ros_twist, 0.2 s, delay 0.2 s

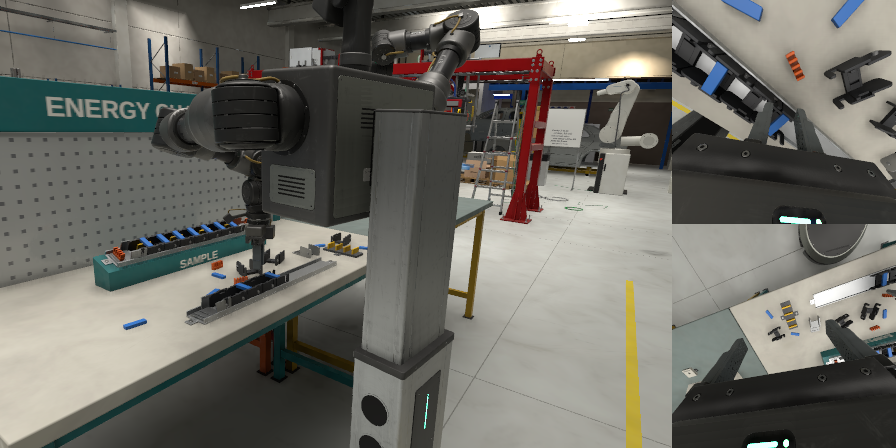R 326 -490 444, 0 0 -100, 0 100 0, 110. L 406 -46 74, 0 0 -100, 59 -81 0, 31. Base. Camera -505 712 476, 62 -75 -23, -76 -64 4

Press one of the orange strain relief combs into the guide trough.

right_twist: {linear: {x: 0.000, y: 0.000, z: 0.000}, angular: {x: 0.00, y: 0.00, z: 0.00}}
right_gripper: {position: 0.110}
left_twist: {linear: {x: 0.077, y: 0.045, z: -0.022}, angular: {x: 0.00, y: 0.02, z: 1.14}}
left_gripper: {position: 0.031}
cmd_vel: {linear: {x: 0.000, y: 0.000}, angular: {z: 0.00}}
